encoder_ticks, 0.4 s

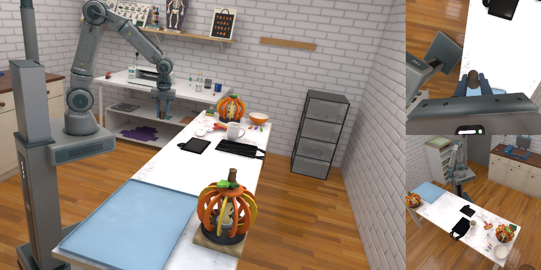R joints 22 8 -22 122 3 51 90, 338 -261 276, 0 -1 -100, 69 -72 1, 26. Torso joints 567. Base. Camera -511 -1304 738, 69 62 -38, 70 -71 11
2303,2134,1795,3435,2086,2627,3066,26,567,0,0,2048

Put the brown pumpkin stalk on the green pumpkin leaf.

2221,2169,1843,3322,2096,2705,3204,0,567,0,0,2048
